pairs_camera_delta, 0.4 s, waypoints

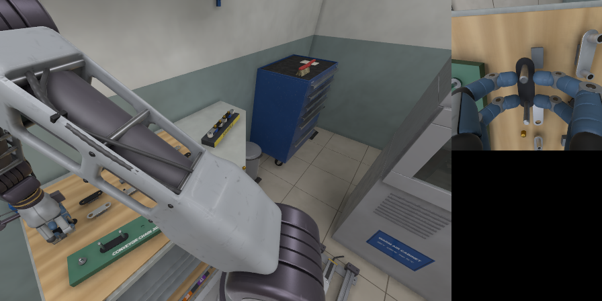R -496 239 560, -1 76 65, -72 -45 53, 18, tips 18 -18 130, 18 16 130, -18 17 130, -18 -17 131. Base. Camera 604, 0 -76 -65

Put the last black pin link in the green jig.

position x=+97 y=-19 z=+4 rotation rx=+0.0 ry=+3.3 rz=+2.7 grip=-14 thumb thumb_x=+0 thumb_y=+6 thumb_z=-3 index index_x=+0 index_y=-10 index_z=-6 middle middle_x=+0 middle_y=-11 middle_z=-5 ring ring_x=+0 ring_y=+12 ring_z=-7 | base forward=+0 left=+1 turn_left=+0.0
